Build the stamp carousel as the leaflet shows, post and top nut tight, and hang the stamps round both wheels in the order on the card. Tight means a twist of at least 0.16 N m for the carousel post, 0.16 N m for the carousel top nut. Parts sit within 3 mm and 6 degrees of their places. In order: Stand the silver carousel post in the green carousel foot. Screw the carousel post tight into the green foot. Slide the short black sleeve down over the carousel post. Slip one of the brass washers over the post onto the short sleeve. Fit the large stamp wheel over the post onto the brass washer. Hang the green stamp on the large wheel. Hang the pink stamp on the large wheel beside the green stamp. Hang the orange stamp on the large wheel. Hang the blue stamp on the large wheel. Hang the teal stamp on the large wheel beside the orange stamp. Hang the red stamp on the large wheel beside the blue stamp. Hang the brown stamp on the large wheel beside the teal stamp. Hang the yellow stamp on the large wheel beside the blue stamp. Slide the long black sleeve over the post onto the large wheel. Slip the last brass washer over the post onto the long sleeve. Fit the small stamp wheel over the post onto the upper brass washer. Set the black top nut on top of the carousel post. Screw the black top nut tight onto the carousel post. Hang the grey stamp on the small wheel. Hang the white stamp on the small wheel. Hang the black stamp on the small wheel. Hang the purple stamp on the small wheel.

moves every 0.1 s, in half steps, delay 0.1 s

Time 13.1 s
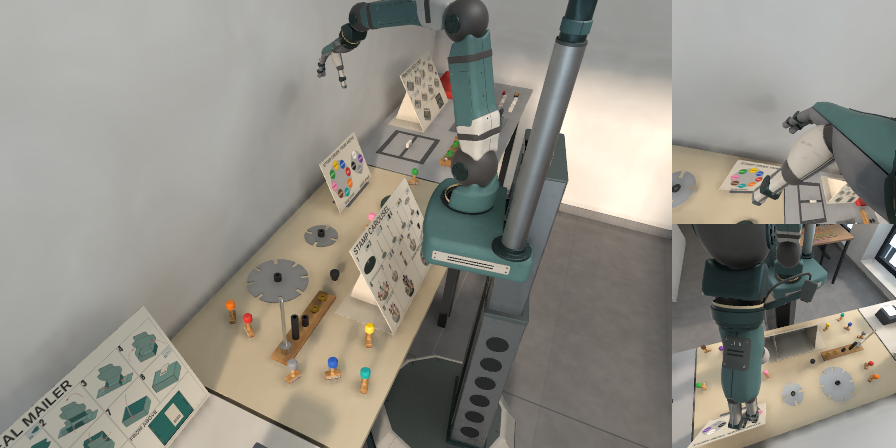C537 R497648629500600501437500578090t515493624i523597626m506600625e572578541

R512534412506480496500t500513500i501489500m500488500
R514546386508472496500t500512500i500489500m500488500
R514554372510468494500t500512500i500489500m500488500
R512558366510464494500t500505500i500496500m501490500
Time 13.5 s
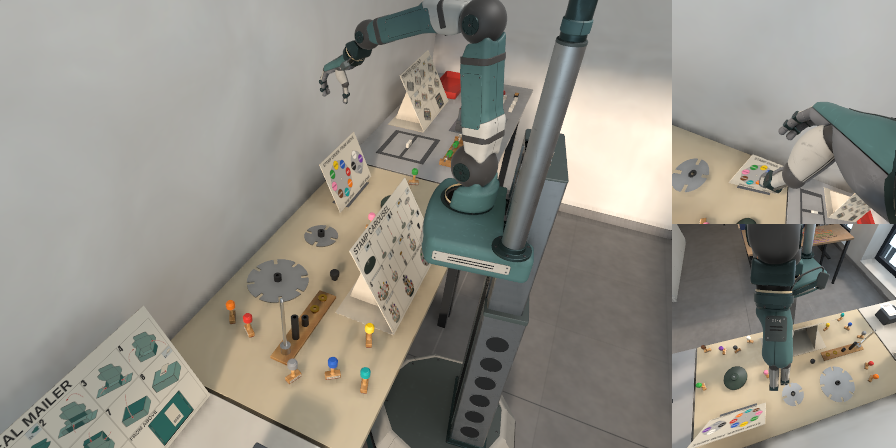C537 R500656608503600507424497565058t515510624i524582626m506584625e581575529

R510560366510462494500t500504500i500497500m501495500
R506562368508462494500t500503500m500497500
R504564368508460494500t500502500i500497500
R494564370508456496500t500509499i500494499m500495499
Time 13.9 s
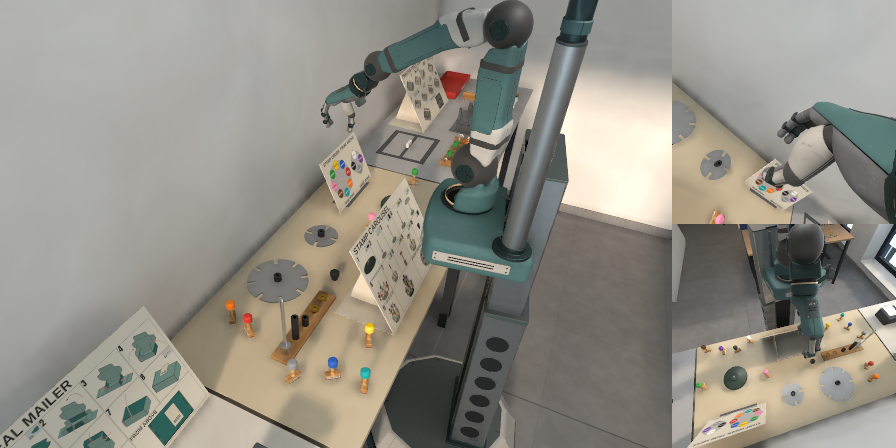C537 R502669582503599516409497542050t515514624i524579626m506579625e591575520

R482564376510454498500t500503500i500498500m500498500
R466566382510452498500t500499500i500501500m500501500
R450570384508452498500t500497500i500503500
R440570384508452498500t500498500
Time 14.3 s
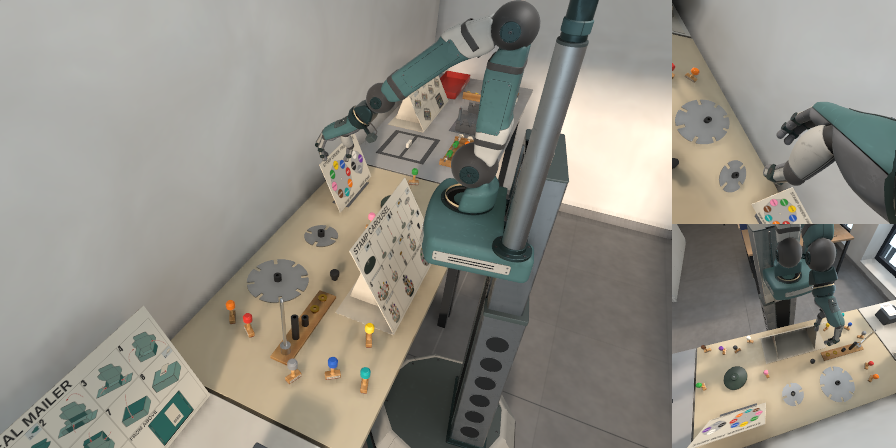C537 R497682560499597524401496510047t515516624i524577625m506578625e589575522

R438570380508452500500
R446570374508452502500
R456570370508452502500
R468570368508454502500
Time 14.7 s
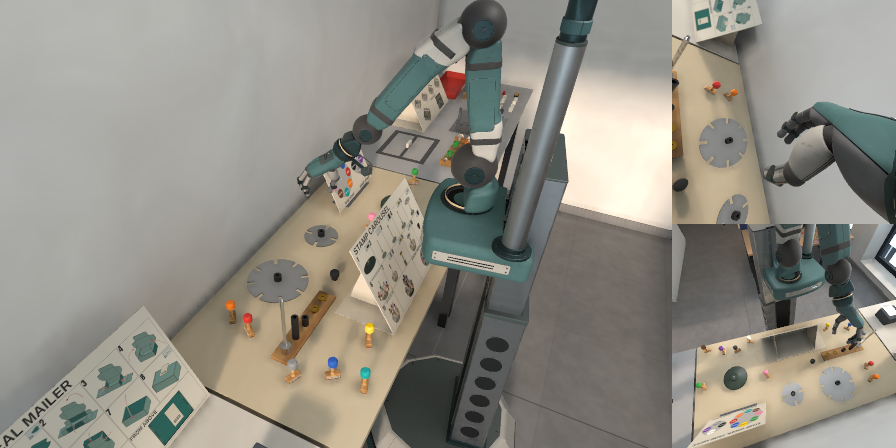C537 R486696537490595529403497476048t515515624i524578625m506579625e572576525

R478572368506454502500
R492578366506454504500
R502582370506456504500
R516586376506458504500
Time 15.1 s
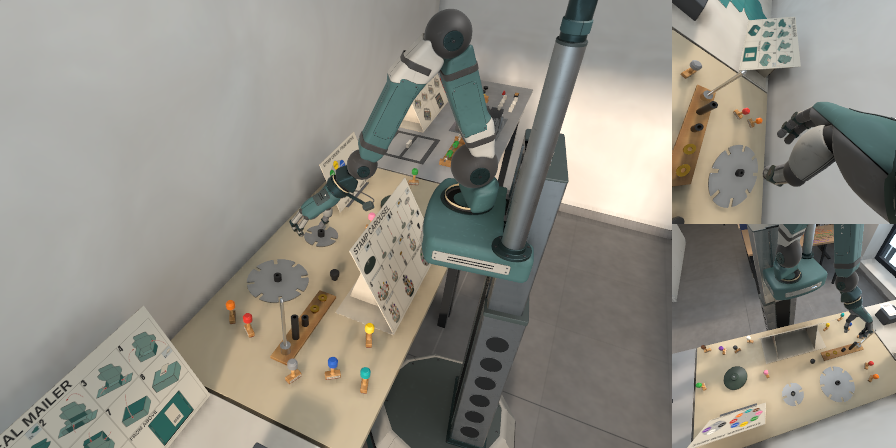C537 R483712513479593530415498447048t515515624i524578625m506579625e554582520

R524590384506460504500
R528592396506464504500
R524594406504466504500
R506596414504472504500
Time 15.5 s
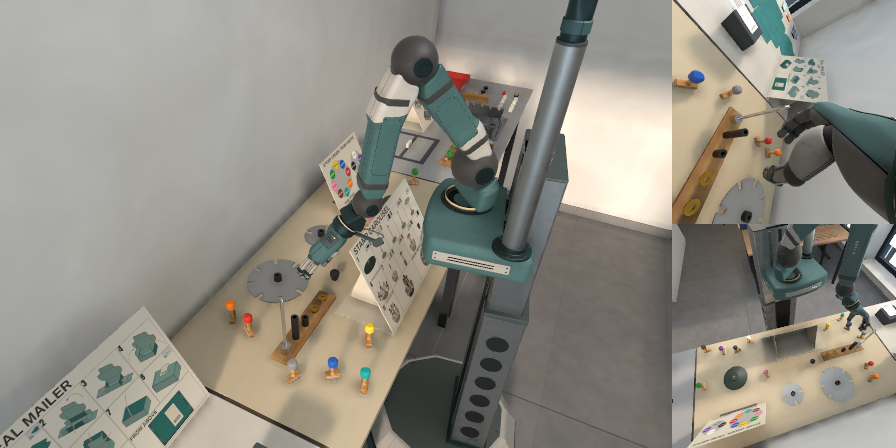C537 R488730493469591528432499427048t515515624i524578625m506579625e536594507

R486598418502476504500
R464602420502480502500
R450606424502484502500
R444598434502488502500
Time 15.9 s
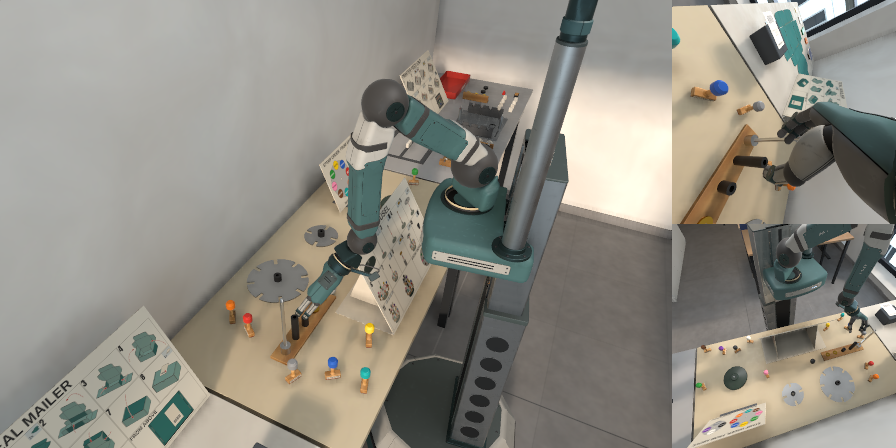C537 R481750478464590526443500418048t515515624i524578625m506579625e522613494

R446586448
R460562464498496502500
R474540478
R486520488
